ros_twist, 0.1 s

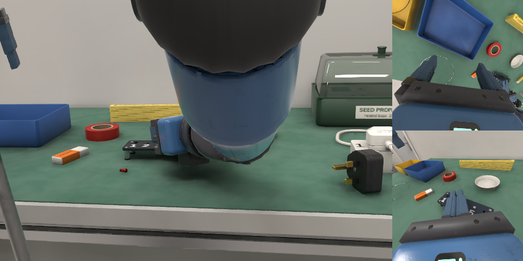R 571 -59 39, 75 63 -22, 64 -77 0, 4. L 589 244 145, 19 -10 -98, 28 -95 15, 94. Camera -128 -239 230, 95 17 -25, 17 -99 -3

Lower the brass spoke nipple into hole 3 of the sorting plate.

right_twist: {linear: {x: 0.000, y: 0.000, z: 0.000}, angular: {x: 0.00, y: 0.00, z: 0.00}}
right_gripper: {position: 0.019}
left_twist: {linear: {x: 0.000, y: 0.000, z: 0.000}, angular: {x: 0.00, y: 0.00, z: 0.00}}
left_gripper: {position: 0.094}
